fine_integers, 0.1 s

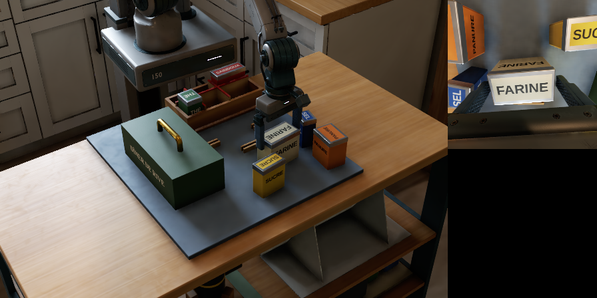R 674 37 90, 0 0 -100, 16 -99 0, 110. Base. Camera 1726 -684 1015, -70 38 -60, 49 87 -3
67444,3660,9027,31300,2561,37,10988,0,0,0

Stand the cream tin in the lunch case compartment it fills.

67461,3660,9015,31306,2491,48,10988,5,1,0
